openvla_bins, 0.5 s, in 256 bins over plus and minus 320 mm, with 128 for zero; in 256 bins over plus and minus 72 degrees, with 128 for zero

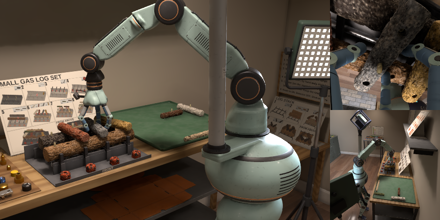R -263 64 1525, 2 97 26, 83 -16 54, 61, tips 0 -42 146, 31 20 146, -31 20 146. Base. Camera 636, 3 -95 -30

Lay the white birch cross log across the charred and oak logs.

128 124 127 128 128 128 117 128 128 128 128 128 128 128 128 128 128 128 128
